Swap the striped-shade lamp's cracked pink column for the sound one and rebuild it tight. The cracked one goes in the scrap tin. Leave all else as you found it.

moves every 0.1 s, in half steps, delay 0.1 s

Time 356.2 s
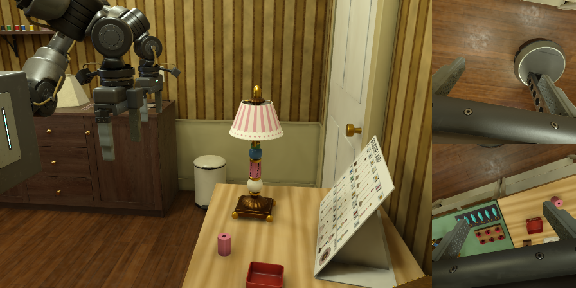C518 R454559432500600500520500598110e399469393 L447571549500600500479500402110e392483576

hold
R500496500 L500496500
R500488500e500488500 L500488500e500488500
R500476500e500474500 L500474500e500474500
R500462498e502460500 L500462500e502460500
R498452498e500454500 L498452500e500454500
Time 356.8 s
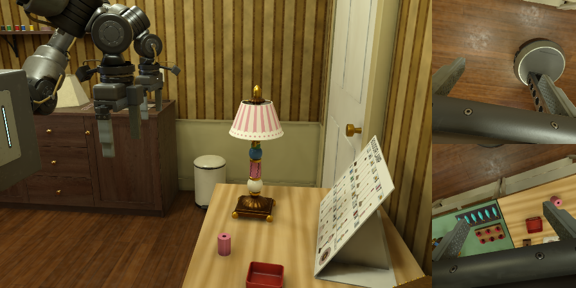C518 R454556432500600500520500598110e399465393 L447567549500600500479500402110e392478576

R498442500e496450499 L498442498e496448498
R500442500e494450499 L500440498e495448495
R500448500e496454501 L500448500e498452498
R500456498e500456500 L500456500e500456500
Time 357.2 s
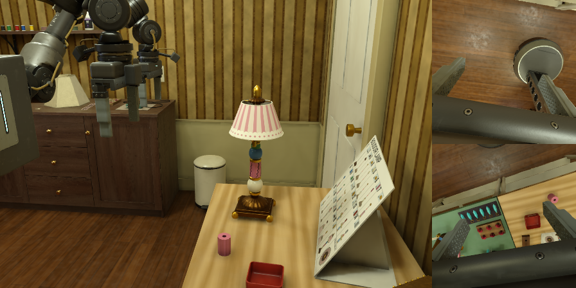C518 R454545432500600500520500598110e398456393 L447556549500600500479500402110e391469576

R500456500e500456500 L500458500e500456502
R500458500e502456500 L500460500e502456502
R500456500e500454500 L498456500e502454502
R498454500e502454500 L498454500e500454500
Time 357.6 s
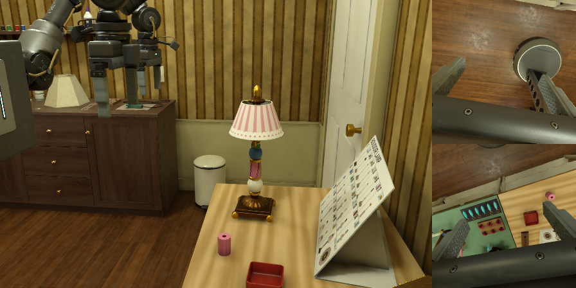C518 R454537432500600500520500598110e398447393 L447548549500600500479500402110e392460576

R498454500e500454500 L500452498e500454500
R500454500e500454500 L500454498e500454500
R500452498e500452500 L500452500e500452500
R500452500e500452500 L500454500e500452500
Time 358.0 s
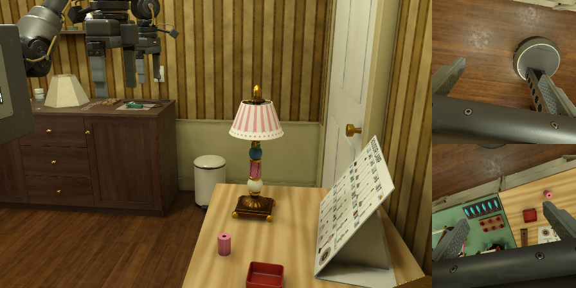C518 R454529432500600500520500598110e398440393 L447540549500600500479500402110e392453576

R500452500e500452500 L500450500e500452500
R500454500e500454500 L498452500e500454500
R500456498e502456500 L498456500e500456502
R498464500e504458499 L500464500e504460502
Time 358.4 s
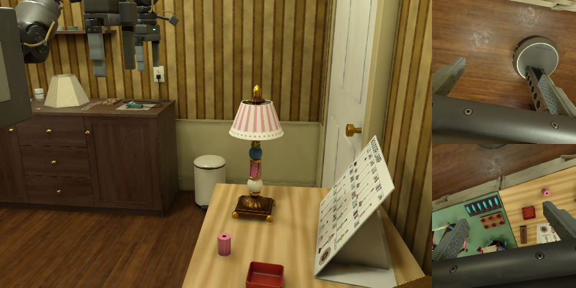C518 R454519432500600500520500598110e398429393 L447530549500600500479500402110e392442576

R500476500e506466499 L500476498e505468505
R500488500
hold
hold
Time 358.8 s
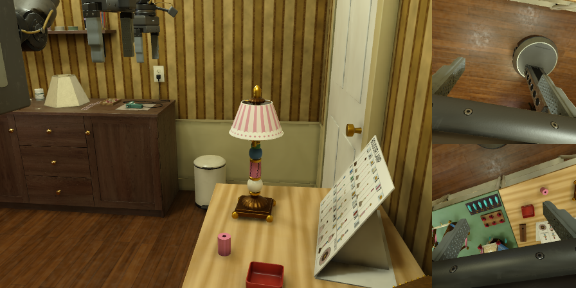C518 R454514432500600500520500598110e399424393 L447526549500600500479500402110e392438577

L500496500
hold
hold
B501500502
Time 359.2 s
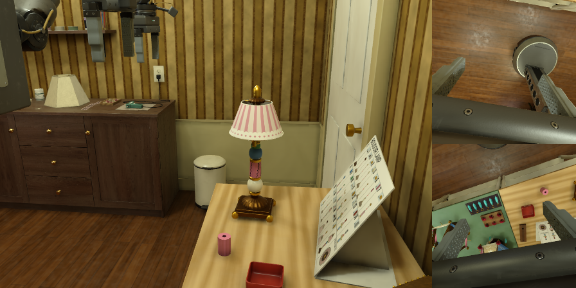C518 R454514432500600500520500598110e399425393 L447526549500600500479500402110e392438576

B505500510
B511500521
L502500502 B518501534
R506502503 B523501544
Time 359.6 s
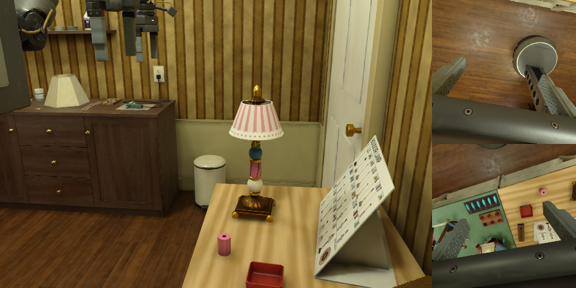C518 R457514435500600500517500599110e406424395 L445525552500600500483500401110e389438578

L503502504 B528501553
R503502504 B533502560
R500500502 B537502569
B540503575
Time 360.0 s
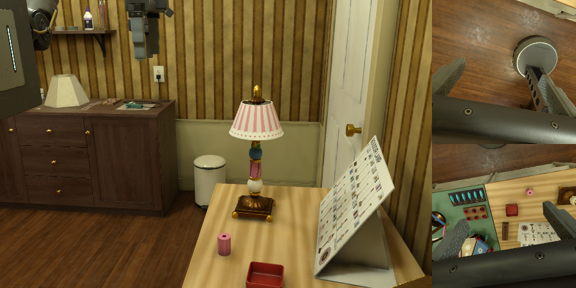C518 R469514450500600500503500600110e421425402 L441526565500600500497500400110e382438582

L500500502 B542503579
B543503582
B544503582
B544504582
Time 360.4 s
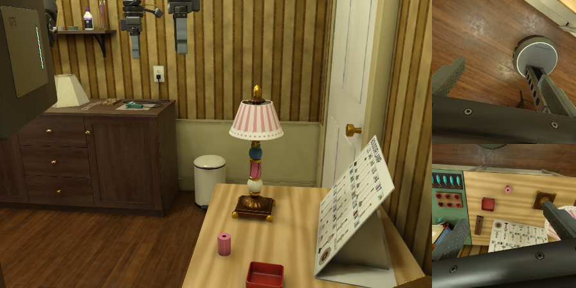C518 R482514477500600500481500598110e446425420 L430525582500600500519500402110e369438586

L498500500 B543503580
B540503576
B537503570
B534503565
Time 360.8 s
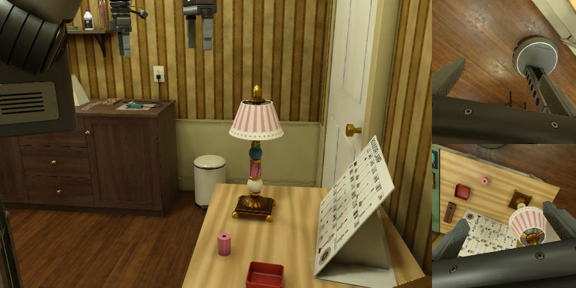C518 R490515507500600500459500591110e468425443 L415526598500600500541500409110e354438587

B530502555
B525502544
L501498496 B520501535
L502498496 B513501524
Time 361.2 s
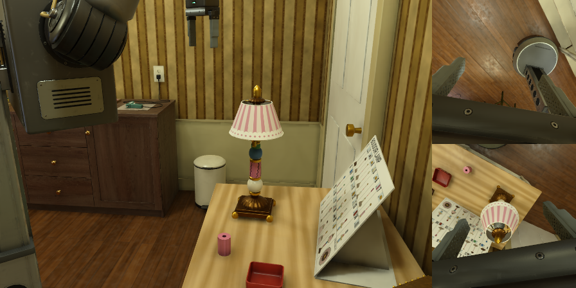C518 R491515532500600500443500582110e482425466 L400526607500600500557500418110e342438585

R501498494 B507501514
L501498496
hold
hold
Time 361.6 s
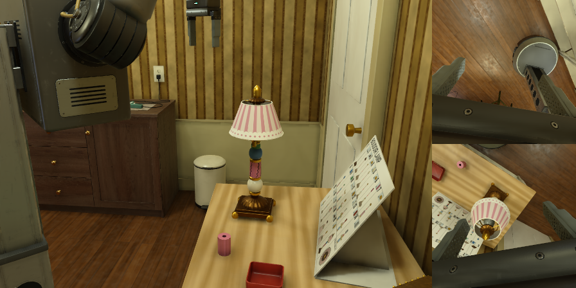C518 R491515536500600500440500580110e483425469 L398526609500600500560500420110e341438585

hold
hold
hold
hold
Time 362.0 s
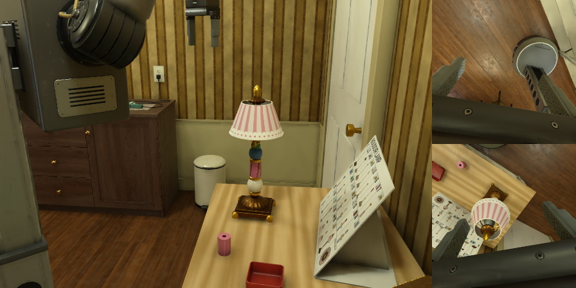C518 R490514536500600500440500580110e483425468 L398526608500600500560500420110e341438585

L500498498
hold
hold
hold
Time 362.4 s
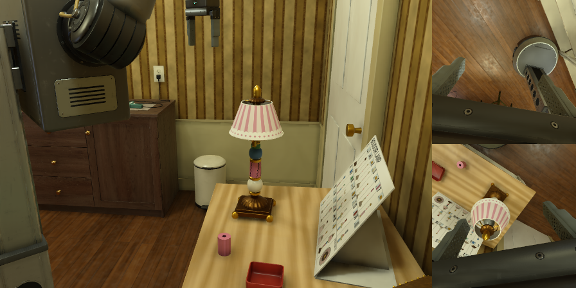C518 R490514536500600500440500580110e483425469 L398526608500600500560500420110e341438585

R504500501500510500460
R510498499500522500460
R520498501500544500460
R530498500500566500460
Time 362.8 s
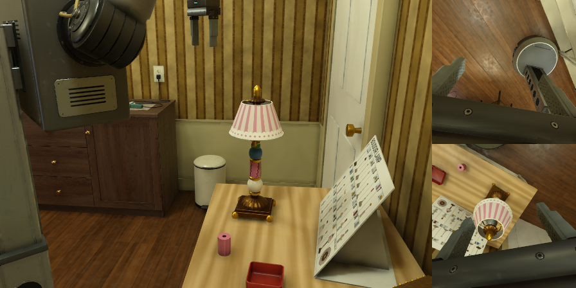C518 R492514536500600500452500588078e485425468 L398526608500600500560500420110e341438585

R538500501500584500468e542520503
R542500501500592500500e548524504
R544502502500596500500
R544502502500596500500
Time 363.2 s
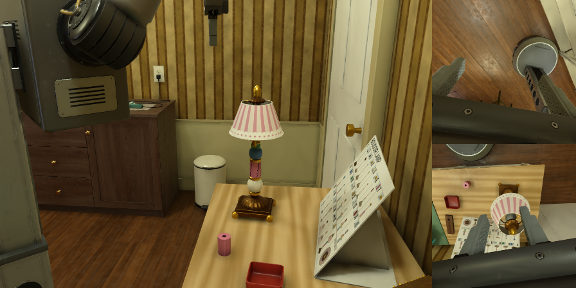C518 R500514536500600500510500600046e493429469 L398526608500600500560500420110e341438585

R542504501500598500500
R542506501500598498500
R542508501500598498500
R544510502500598500500
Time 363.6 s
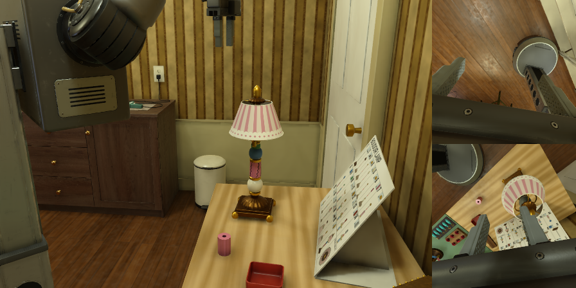C518 R507515536500600500563500578046e498433470 L398526608500600500560500420110e341438585

R542512501500598500500
R542514501500598500500
R540516501500596498500
R540518501500598500500
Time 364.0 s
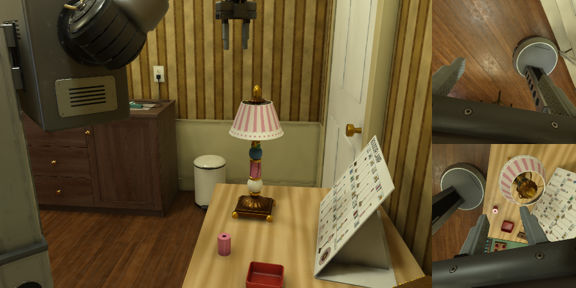C518 R517518537500600500599500515046e505440472 L398526608500600500560500420110e341438585

R536520501500598500500e523528511
R538522501500598500500
R534526500500596498500
R532530500500598500500
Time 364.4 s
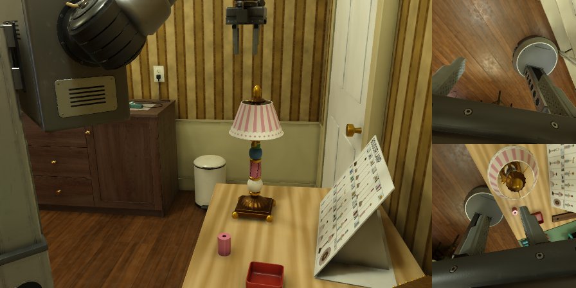C518 R524522537500600500588500452046e511446474 L398526608500600500560500420110e341438585

R528532502500598500500e519528508
R528534502500598500500e513522508
R522536501500596498500e515522508
R516538500500596500500e520526504
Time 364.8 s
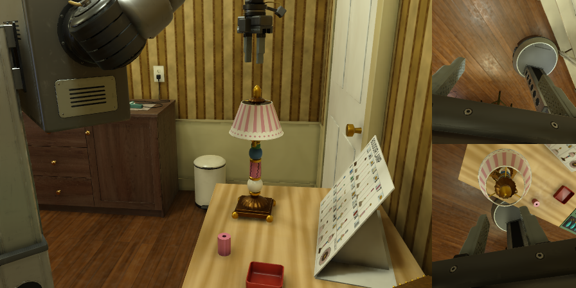C518 R529529537500600500539500408046e514451475 L398526608500600500560500420110e341438585

R512536500500590500500e520528504
R508534499500582500500e516524502
R504524499500560500500e510514501
R502516500500538500500e506506501
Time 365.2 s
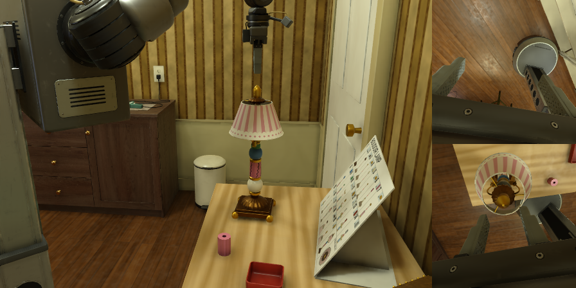C518 R531535537500600500487500401046e517456476 L398526608500600500560500420110e341438585

R500508500500518500500
hold
hold
R500500498500500500500
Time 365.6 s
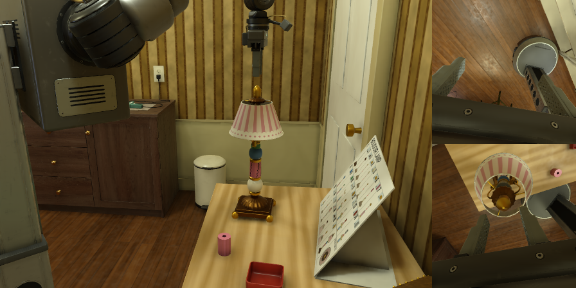C518 R531536537500600500479500402046e518456476 L398526608500600500560500420110e341438585

hold
hold
hold
R500508500
R500520500
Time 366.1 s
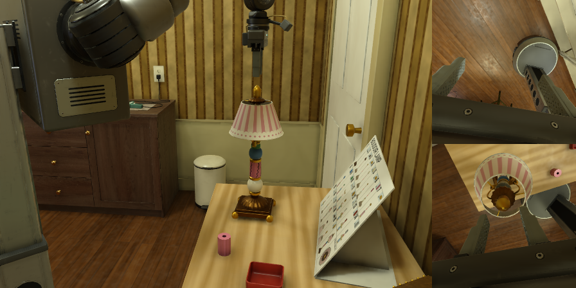C518 R531536537500600500478500402046e518456476 L398526608500600500560500420110e341438585

R500542500
R502558500
R502562500
R502554500
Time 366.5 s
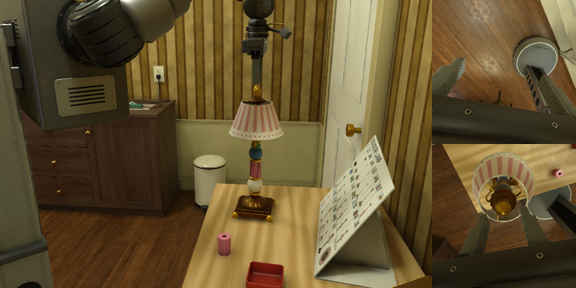C518 R531543537500600500478500402046e520460477 L398526608500600500560500420110e341438585

R500538500
R500524500
hold
hold
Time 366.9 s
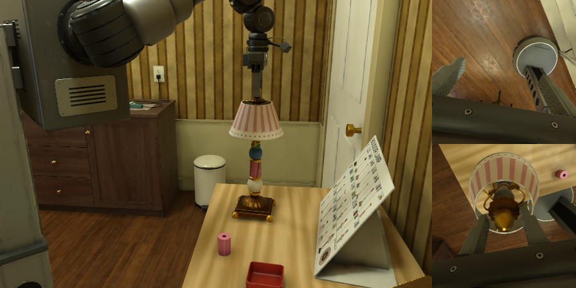C518 R531552537500600500478500402046e523466477 L398526608500600500560500420110e341438585

hold
R500500498500500500460
R500500498500500500460
R500500500500500500460
R500498500500500500465
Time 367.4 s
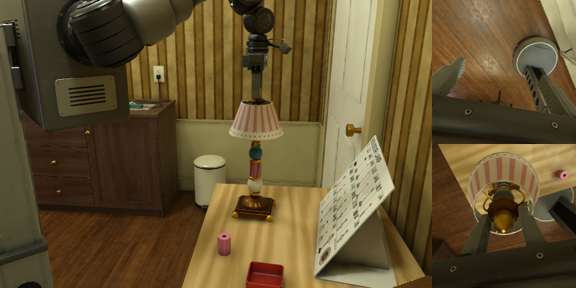C518 R531552537500600500478500402035e523466477 L398526608500600500560500420110e341438585

hold
hold
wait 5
R500490500
R500480500
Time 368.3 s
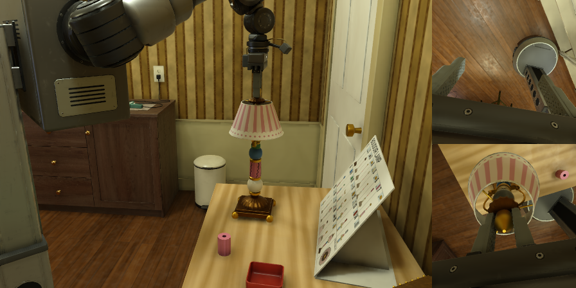C518 R531552537500600500478500402025e523466477 L398526608500600500560500420110e341438585

R500470500
R498462498
R496480498
R498492498
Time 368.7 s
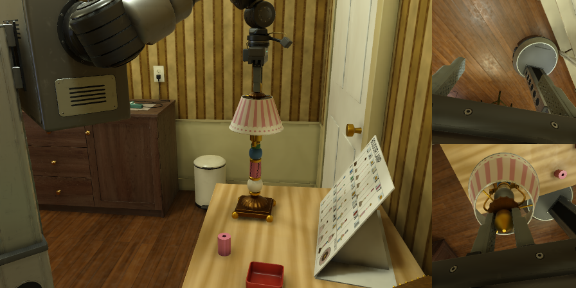C518 R531547537500600500478500402024e522463477 L398526608500600500560500420110e341438585

hold
hold
hold
hold
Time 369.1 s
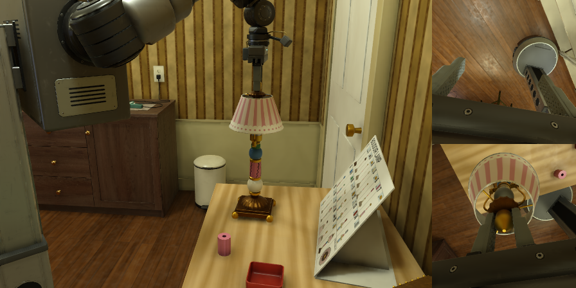C518 R531547537500600500478500402024e522463477 L398526608500600500560500420110e341438585

hold
R498498500
hold
hold
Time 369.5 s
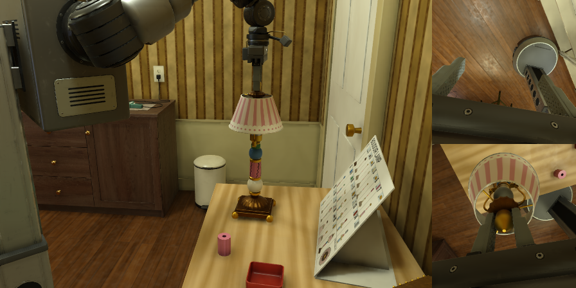C518 R531547537500600500478500402024e522463477 L398526608500600500560500420110e341438585

hold
hold
R498488498
R500474498
R500450500
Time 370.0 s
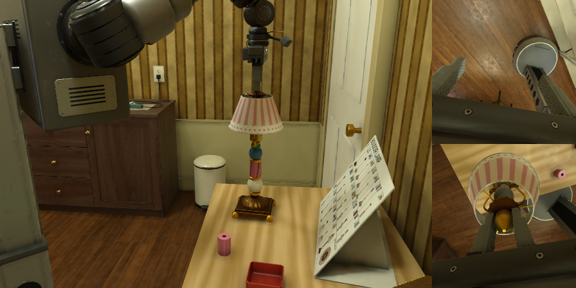C518 R531546537500600500478500402024e521462477 L398526608500600500560500420110e341438585

R500430500
R500410500
R498402498e456442496
R497410490500508498500e457440489
